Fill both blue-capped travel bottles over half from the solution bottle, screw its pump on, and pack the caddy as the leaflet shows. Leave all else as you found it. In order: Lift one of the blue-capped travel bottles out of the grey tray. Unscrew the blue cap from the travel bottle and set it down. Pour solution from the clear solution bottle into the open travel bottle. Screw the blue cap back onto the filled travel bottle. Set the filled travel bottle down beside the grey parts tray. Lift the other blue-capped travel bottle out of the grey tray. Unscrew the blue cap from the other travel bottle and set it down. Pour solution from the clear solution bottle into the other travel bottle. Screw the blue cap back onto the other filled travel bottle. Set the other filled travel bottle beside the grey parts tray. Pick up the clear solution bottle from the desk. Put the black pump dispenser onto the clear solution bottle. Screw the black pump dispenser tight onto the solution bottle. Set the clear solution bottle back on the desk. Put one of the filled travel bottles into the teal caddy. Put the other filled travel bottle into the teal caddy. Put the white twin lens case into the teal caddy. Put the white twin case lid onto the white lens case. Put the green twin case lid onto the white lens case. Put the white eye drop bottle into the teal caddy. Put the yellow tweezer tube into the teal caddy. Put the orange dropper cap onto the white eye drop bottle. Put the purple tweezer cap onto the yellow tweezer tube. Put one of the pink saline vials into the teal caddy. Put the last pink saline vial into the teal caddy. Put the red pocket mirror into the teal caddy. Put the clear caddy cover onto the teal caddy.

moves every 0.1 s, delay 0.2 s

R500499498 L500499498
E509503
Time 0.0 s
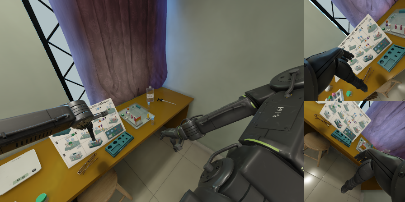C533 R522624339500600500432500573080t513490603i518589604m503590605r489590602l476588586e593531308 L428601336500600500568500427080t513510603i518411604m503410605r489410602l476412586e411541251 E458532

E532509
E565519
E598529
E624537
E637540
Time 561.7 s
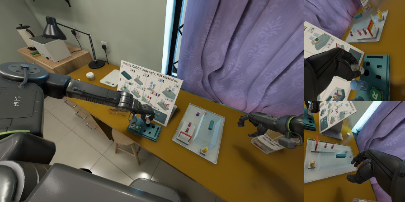C549 R596604300501600500475500597031t512518604i520561605m506561605r492534555l482532550e629555207 L495634329499600499408499461015t512474604i520446605m505446605r491464547l482465543e408553311 E514549

hold
hold
hold
hold
hold
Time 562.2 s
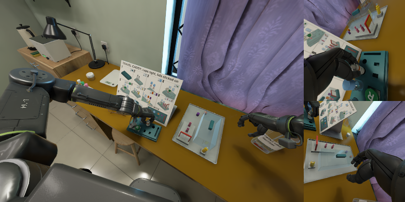C549 R596604300501600500475500597031t512518604i520561605m506561605r492534555l482532550e629555207 L495639329499600500408499461015t512474604i520446605m505446605r491464547l482465543e409557311 E514549

Lt502487496
L500499500
hold
hold
hold
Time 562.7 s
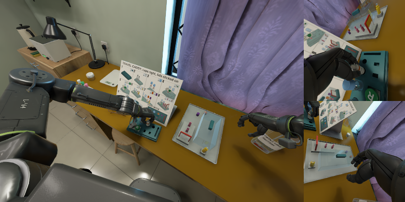C549 R596604300501600500475500597031t512518604i520561605m506561605r492534555l482532550e629555207 L495639329499600500408499461015t513474604i520446605m505446605r491464547l482465543e409557311 E514549

hold
Ll501501502
hold
hold
Ll501501501
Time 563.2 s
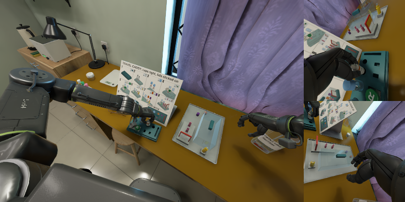C549 R596604300501600500475500597031t512518604i520561605m506561605r492534555l482532550e629555207 L495639329499600500408499461015t513474604i520446605m505446605r491464547l482466544e409557311 E514549

hold
Ll501501501
hold
hold
hold
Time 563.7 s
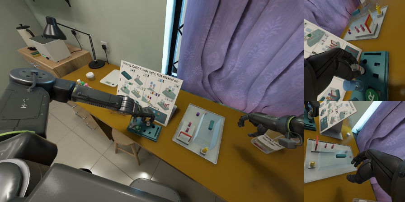C549 R596604300501600500475500597031t512518604i520561605m506561605r492534555l482532550e629555207 L495639329499600500408499461015t513474604i520446605m505446605r491464547l483467545e409557311 E514549

hold
hold
hold
L500500499500500501500
L500500499499500502500
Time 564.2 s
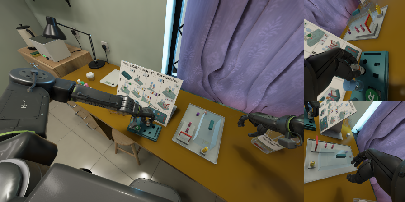C549 R596604300501600500475500597031t512518604i520561605m506561605r492534555l482532550e629555207 L495639329499600500408499461015t513474604i520446605m505446605r491464547l483467545e409557311 E514549

L500501499499500503500
L500503499
L500505499
L499506499
L499506499
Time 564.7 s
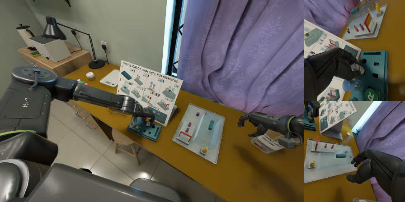C549 R596604300501600500475500597031t512518604i520561605m506561605r492534555l482532550e629555207 L495640329496600499408496461015t513474604i520446605m505446605r491464547l483467545e411557312 E514549

L499506499
L500506499
L500506499
L499507499
L499507500
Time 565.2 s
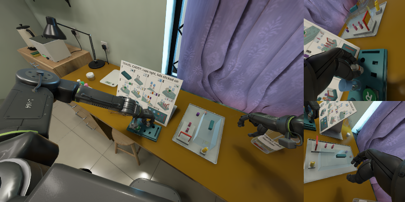C549 R596604300501600500475500597031t512518604i520561605m506561605r492534555l482532550e629555207 L495643329496600499408496461015t513474604i520446605m505446605r491464547l483467545e412559312 E514549

L499506500
hold
hold
hold
L500501499
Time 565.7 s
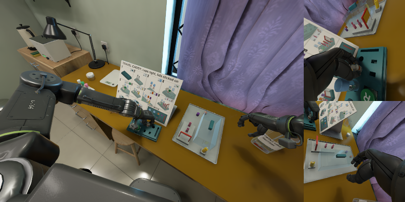C549 R596604300501600500475500597031t512518604i520561605m506561605r492534555l482532550e629555207 L495645329496600499408496461015t513474604i520446605m505446604r491464547l483467545e412561312 E514549

hold
hold
L499501499
Lt501492498i499503499m500504499
Lt500499500i500501500m500501500
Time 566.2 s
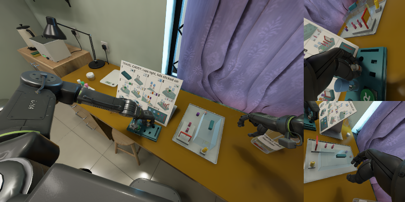C549 R596604300501600500475500597031t512518604i520561605m506561605r492534555l482532550e629555208 L495645329496600499408496461015t513474604i520447605m505446604r491464547l483467545e412561313 E514549

R499499499500500501500 Lt500501500i500499500m500499500
Lt500501500i500498500m500498500
Lt500501500i500497500m500497500
Lt500502500i500497500m500497500
hold
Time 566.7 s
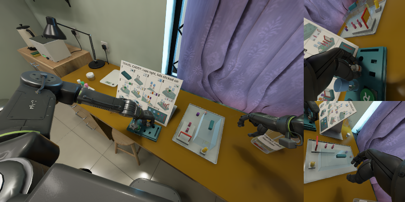C549 R596603300500600500475500597031t512518604i520561605m506561605r492534555l482532550e629555207 L495646329496600499408496461019t513477604i520445605m505445605r491464547l483467545e412561312 E514549

Lt500502500r500500501l500500501
L500495499t500502500m500499500r500502503l500500503
L500482499t500502500i500499500r500503503e500486501
L501468498500501500500r500502503e497476500
Re500500502 L505456497501504500500r500502503l500500501e498470499
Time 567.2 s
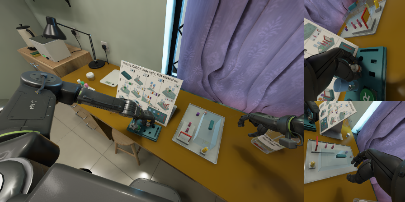C549 R596603300500600500475500597031t512518604i520561605m506561605r492534555l482532550e629555207 L495645329496600499408496461024t513479604i520442605m505442605r491465549l482468546e412561312 E514549

L516457491501511500500r500499504l500500501e503476502
L534471481502522499500r500499503l500500501e523482512
L551487472502531499500r500499503l500500501e547486522
L561496468503535499500l500500501e562487525
L564498467504536499500i500499501m500499501r500500501e571486522
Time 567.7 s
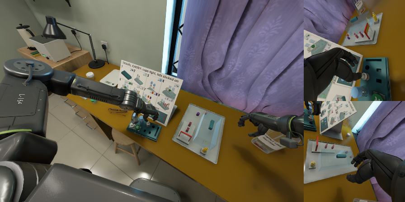C549 R596603300500600500475500597031t512518604i520561605m506561605r492534555l482532550e629554207 L503629325497600501403497477026t512480604i520441605m505442605r492466554l482468549e418549316 E514549

L564499466504536498500
L564498466503537497500
L564498466503537497500
L563499466503537496500
L563499466502537496500
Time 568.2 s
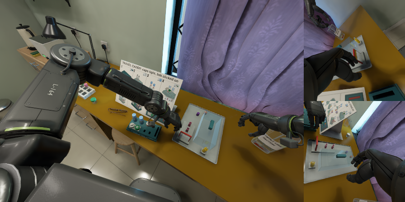C549 R596603299500600500475500597031t512518604i520561605m506561605r492534555l482532550e628554207 L528628313499600507404498527027t512480604i520440606m505441606r492466556l482468550e442546322 E514549

L562499467502536496500e561538491
L560498468502534496500e562533485
L553500471502530496500
L540505477501523496500
L525508485501515497500e529527484
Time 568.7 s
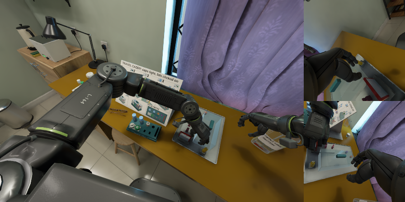C549 R596603299500600500475500597031t512518604i520561605m506561605r492534555l482532550e628555207 L556628299508599509432499574027t512480604i520440606m505441606r492466556l482468550e469561320 E514549

L511506493
hold
hold
L499499499500500500500
hold
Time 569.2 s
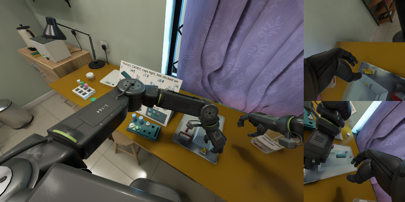C549 R596604300500600500475500597031t512518604i520561605m506561605r492534555l482532550e628555207 L568631293513599507451500587027t512480604i520440606m505441606r492466556l482468550e481570315 E514549

hold
hold
hold
hold
L498509499e501512497
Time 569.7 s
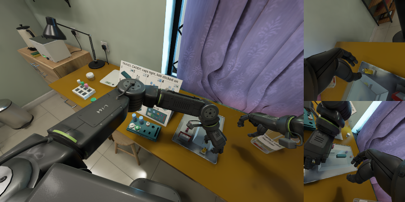C549 R596604300500600500475500597031t512518604i520561605m506561605r492534555l482532550e628555207 L568631293513599507451500587027t512480604i520440606m505441606r492466556l482468550e481570315 E514549

L498517499501501500500e500522494
L498523499e500528492
L499523499e500527491
L498523499e500527490
L499520499e500524490
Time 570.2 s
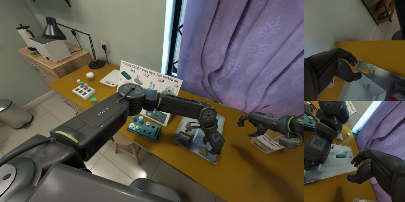C549 R596604300500600500475500597031t512518604i520561605m506561605r492534555l482532550e628555207 L568636293513599507451500587027t512480604i520440606m505441606r492466556l482468550e481576313 E514549

L498513499e500518492
Le501508496
L499501499
hold
hold
